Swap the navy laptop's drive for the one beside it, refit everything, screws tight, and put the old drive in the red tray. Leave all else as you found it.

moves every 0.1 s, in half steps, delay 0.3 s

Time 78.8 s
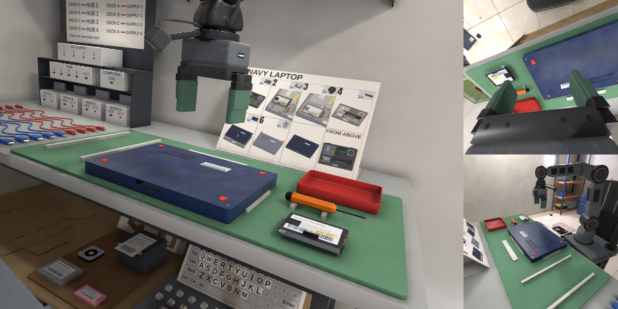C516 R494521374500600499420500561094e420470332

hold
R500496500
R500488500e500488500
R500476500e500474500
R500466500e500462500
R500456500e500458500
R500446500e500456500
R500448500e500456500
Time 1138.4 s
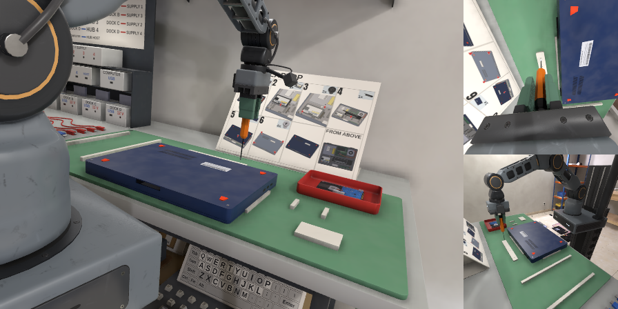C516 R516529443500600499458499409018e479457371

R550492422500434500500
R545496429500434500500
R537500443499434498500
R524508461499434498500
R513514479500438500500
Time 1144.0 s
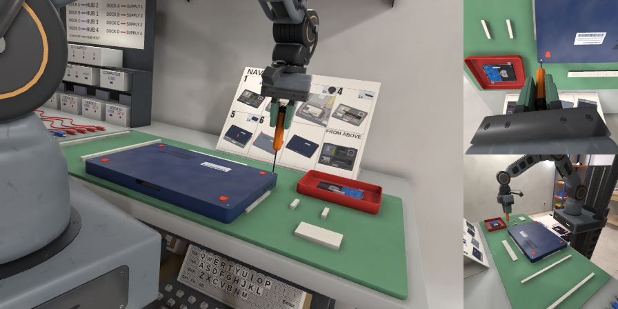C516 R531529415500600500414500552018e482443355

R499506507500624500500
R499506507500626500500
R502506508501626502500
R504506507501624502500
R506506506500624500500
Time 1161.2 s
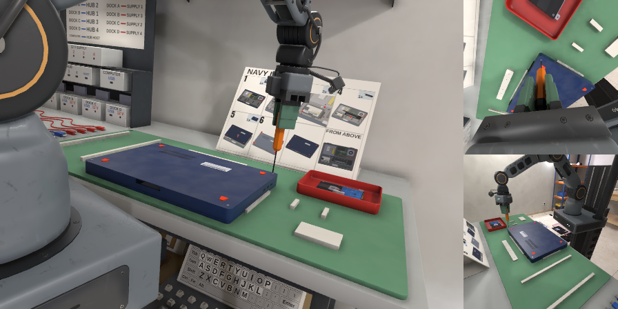C516 R533529416500600501501501400018e484445356

R495506496498626501500
R494506497498626501500
R494506497498624501500
R493506499498624501500
R494506501499624503500
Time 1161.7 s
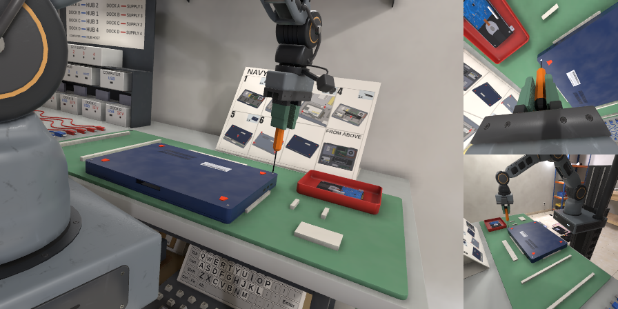C516 R532529415500600500410500457018e483444355

R494506501501624502500
R495506503501624502500
R494506506498624501500
R497506506499624503500
R497506506501624502500
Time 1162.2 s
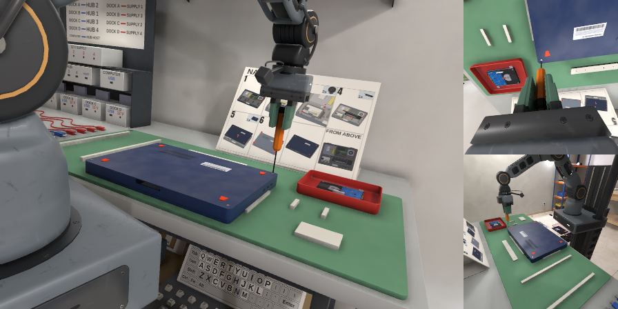C516 R530529415500600501422500562018e482444355

R499506507501626502500
R502506508501626502500
R504506507501624502500
R506506506500624500500
R505506504500624500500
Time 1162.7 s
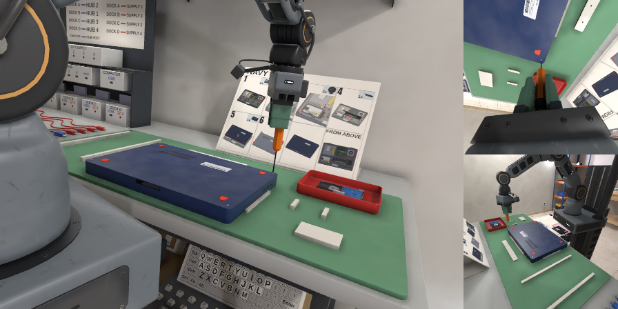C516 R530529416500600500511500599018e482444356

R506506503500624500500
R507506501500624500500
R507506501500624500500
R506506499500618500500
R506506499500576500500
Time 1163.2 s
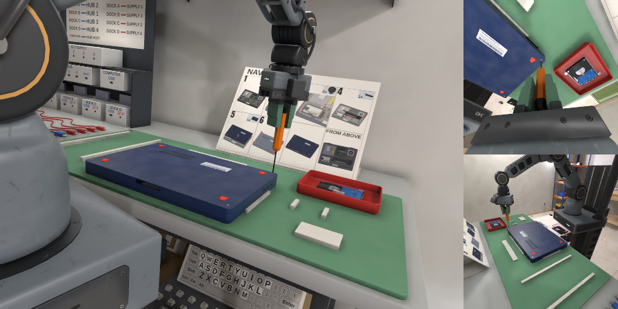C516 R531529418500600500597500523018e483446357

R503506498500530500500
R502506499
hold
R500504500
R500500500
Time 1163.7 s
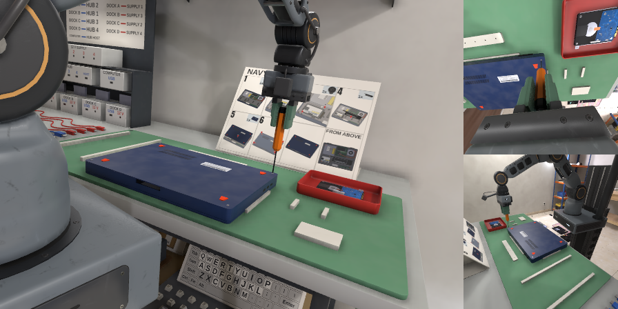C516 R532529418499600500590501457018e484446357

R500494500500492500500
R498492501500450500500
R496494500500406500500
R494500501500382500500
R493500499500378500500
R494500497502378499500
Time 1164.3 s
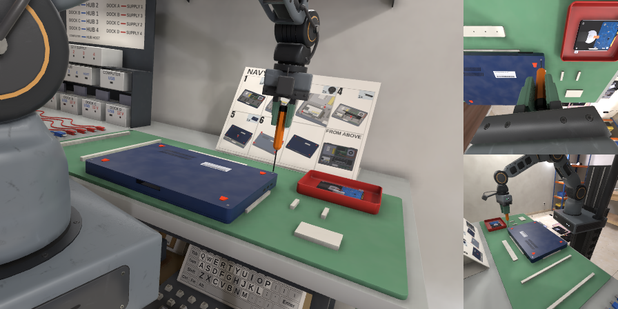C516 R532528418500600500600500491018e483445356

R495500496502380499500
R497500495500380500500
R497500495500378500500
R498500492500378500500
R500500491500378500500
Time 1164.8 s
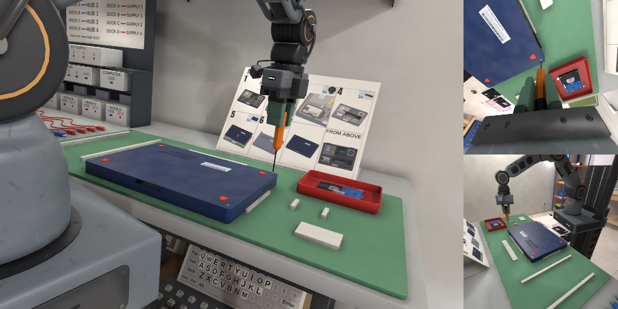C516 R530528417500600500553500585018e482444356

R501500493499378498500
R502498495500378500500
R504498495500378500500
R507500496502378499500
R507500496502378499500
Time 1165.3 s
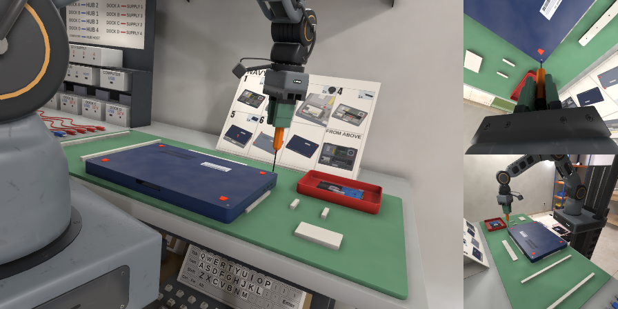C516 R530528415499600500448500585018e482443355

R505500497500378500500
R506500499499378498500
R508500502499378498500
R506498503502378499500
R505500504500380500500
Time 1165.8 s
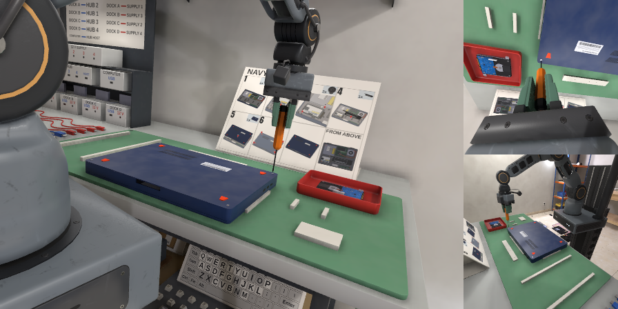C516 R532528414500600500400500491018e483444355

R505500504500380500500
R503502505500386500500
R502504503500426500500
R500508500
R500506500
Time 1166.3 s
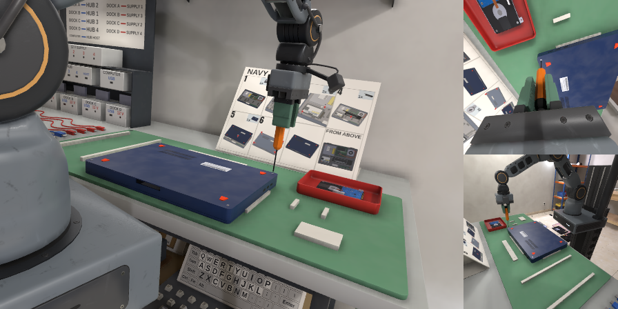C516 R533528415500600500461500408018e484445355

hold
R500502500500500500500
hold
R500502500500508500500
R499504498500550500500
R497506495500596500500
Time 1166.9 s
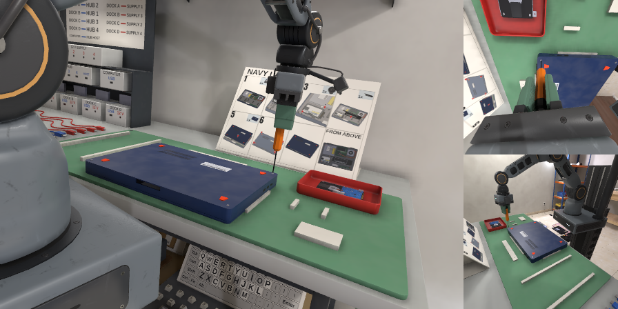C516 R533529416500600500473500404018e484445356

R496508493500620500500
R495508496500624500500
R495508498498624501500
R495508498498624501500
R493508499501626502500
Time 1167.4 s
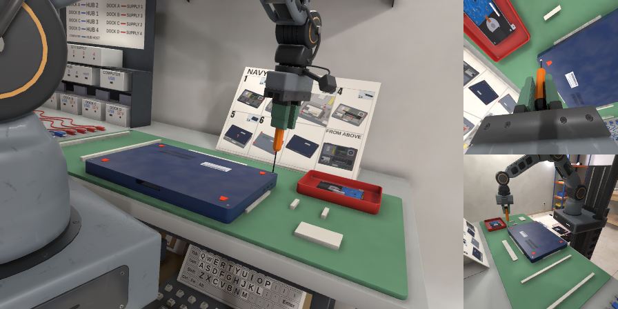C516 R532529415500600500413500451018e483444355

R494508501501618502500
R497508502498584501500
R498508501498548501500
R498508501500528500500
R498508501500524500500
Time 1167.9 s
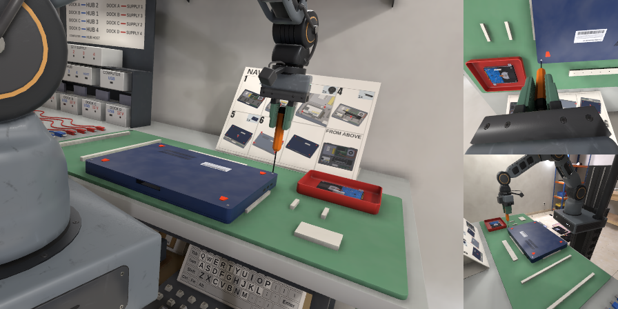C516 R531529415500600500412500547018e483444355

R498508501500522500500
R500508500500526500500
R498508501501540502500
R499508503499556503500
R497508504498566501500
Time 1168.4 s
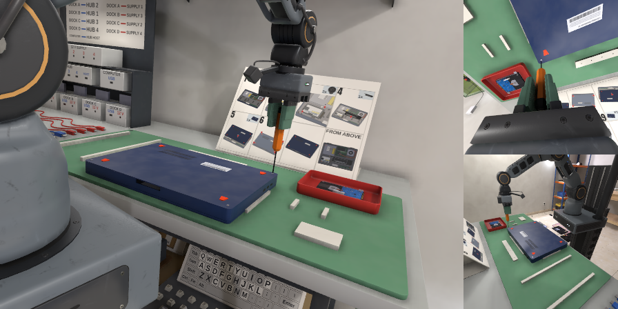C516 R530529415500600500425500566018e482443355

R497508504498568501500
R500500500500498500500
hold
R502500499
hold
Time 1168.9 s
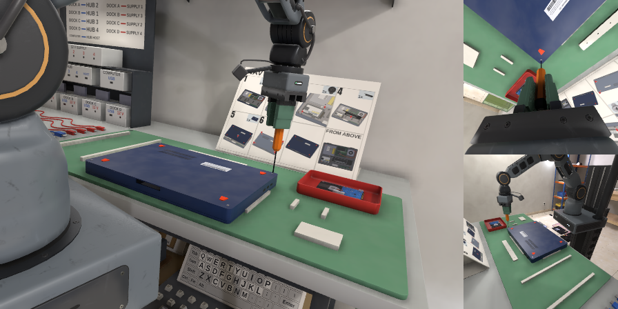C516 R530529415500600500454500589018e482444355

hold
R500494500
R502486499499496498500
R511472487497472495500
R522464469492442490500
R541474445489418488500
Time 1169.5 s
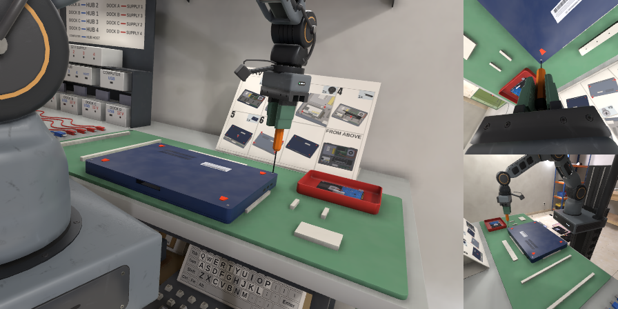C516 R530529415500600500448500585018e482443355

R557490429483404486500
R566500422479398487500
R566502422474396487500
R565502423471396489500
R566502425467398491500
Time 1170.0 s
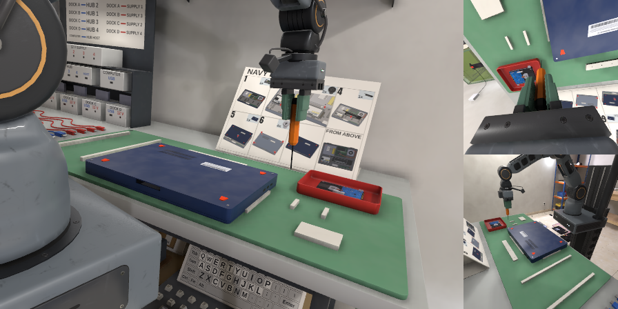C516 R540523403511599494408513536018e482439348

R563510428464400493500
R559522437460402495500
R546544459461412496500
R532562480465426499500
R517558493477452499500
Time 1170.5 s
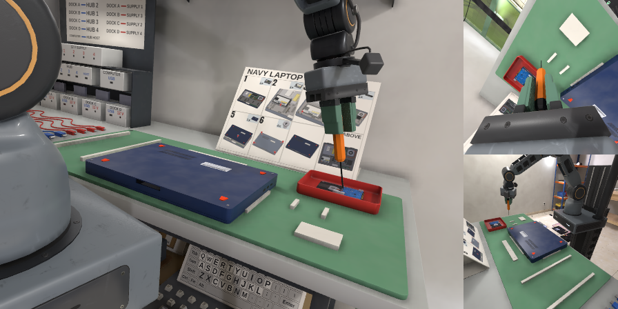C516 R556525383529595485419516444018e485438343

R508544498488478500500
R502522499497494499500
hold
R498500501
R498500501500500500500
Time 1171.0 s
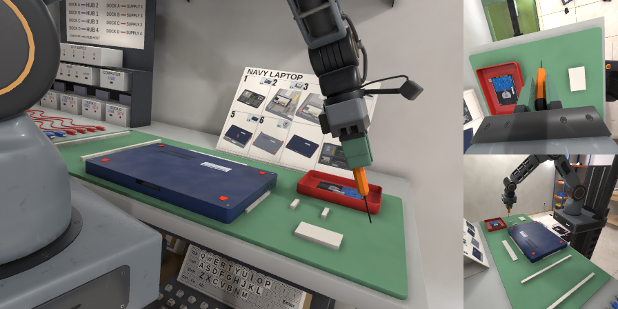C516 R562537379537591480453500412018e490443346

hold
hold
R500502500
hold
R500504500
R500504500
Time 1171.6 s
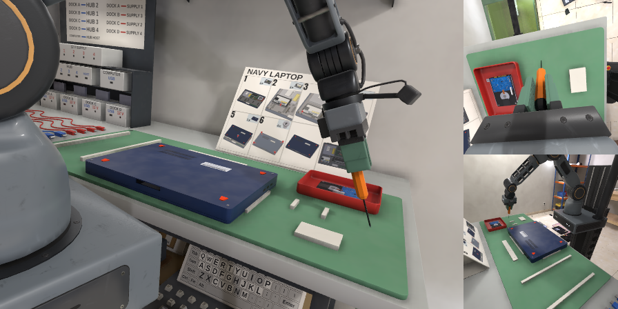C516 R562537379537591480453500412018e490443346

R500506500
R500500500
hold
hold
hold
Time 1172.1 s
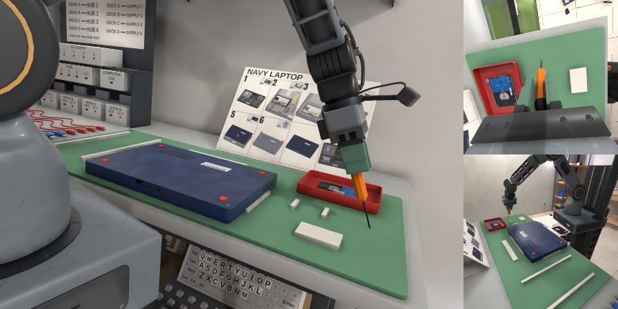C516 R562538379538590480453500412018e490443346

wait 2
R502500499500500500509
R500500500
R497502502501500502500
R491504505502500503500
R483508507504500507500
R480512509505500509509
R476516511506500510500
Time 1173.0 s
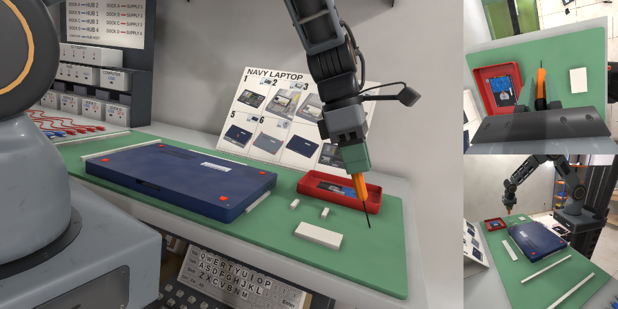C516 R562538379537591480453500412018e490443346

R474518515507500512500
R474520515505500513500
R474520515505500513500
R476522514507500512500
R476522514507500512500
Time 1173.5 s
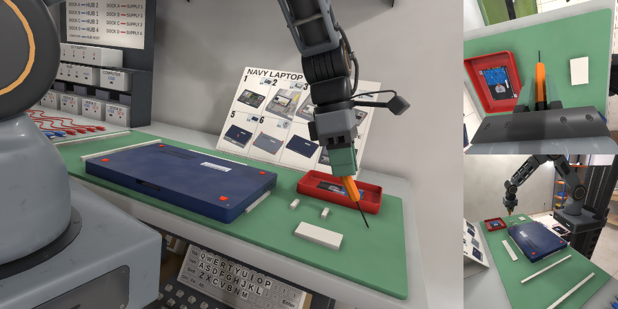C516 R556542382529594485453500412019e490443347

R476522511507500512500
R478524510507500512500
R480526509507500512500
R481526511507500512500
R481526511507500512500
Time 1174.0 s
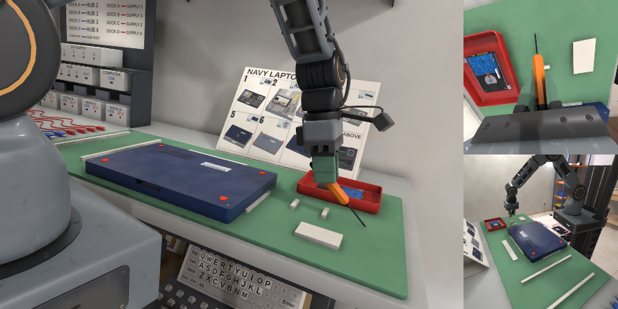C516 R550548386519598490453500412019e491445349

R483528510507500512500
R484528509507500512500
R486528508507500512500
R488524507506500510500
R491520505505500509500
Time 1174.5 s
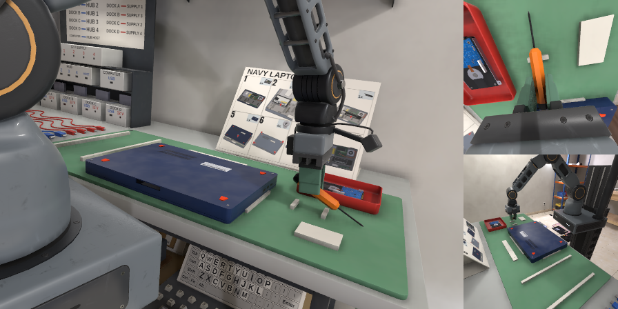C516 R545555388508600496453500412019e493448350

R493516504504500507500
R494514501
R497506502501500502500
R498504501
hold
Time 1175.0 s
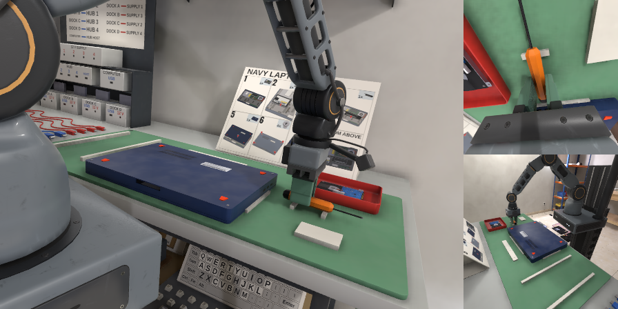C516 R542560390501600500453500412019e495451351

hold
R500500500
hold
hold
hold
R500500500500500500516
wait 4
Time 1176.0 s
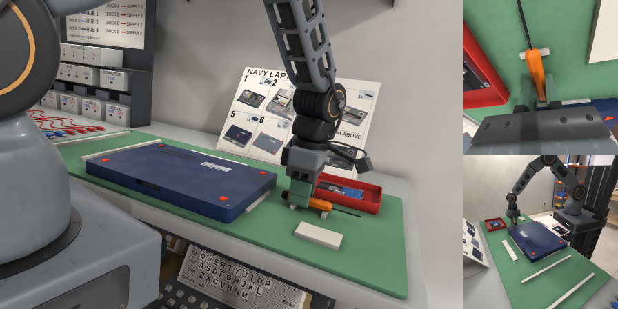C516 R542561390500600500453500412018e495451352

hold
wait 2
R500480500
R499456498500500500540
R493430488500500500540
R488418475500500500540
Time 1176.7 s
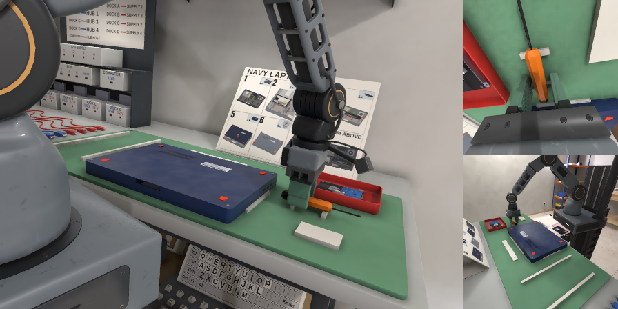C516 R542560390500600500453500412034e495450351

R479416459500500500540
R473426447498500501537
R474440448
R477450455
R484464468
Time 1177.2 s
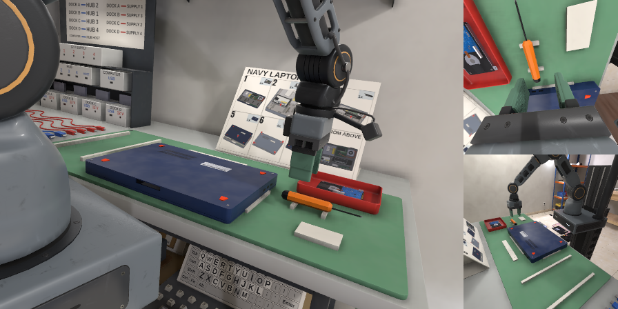C516 R539541384500600501453501412057e485437341

R487476477
R494490490
hold
hold
R500500500
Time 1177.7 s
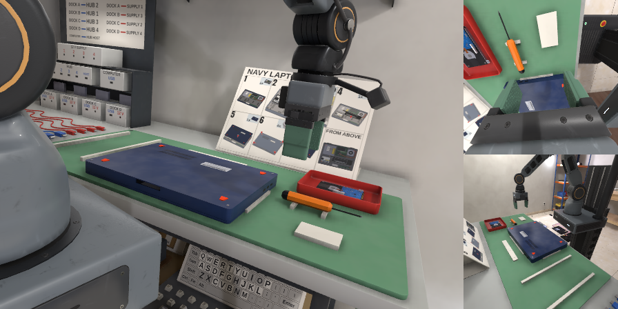C516 R534531374500600500453500412080e478431334

hold
hold
hold
hold
hold
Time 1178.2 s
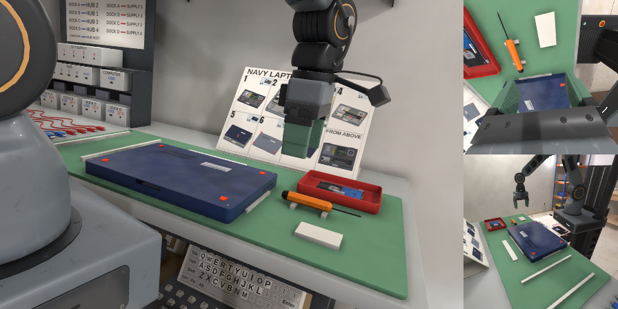C516 R534531374500600500453500412080e478431334

hold
hold
hold
hold
hold
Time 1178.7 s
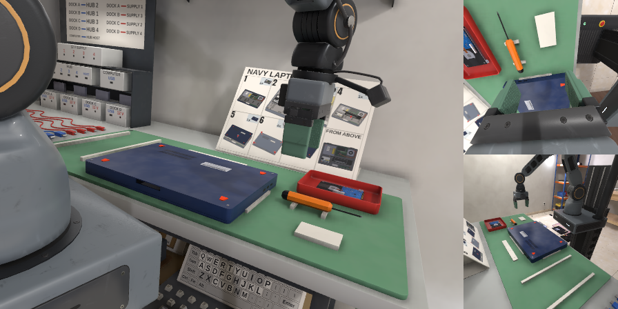C516 R534531374500600500453500412080e478431334

done
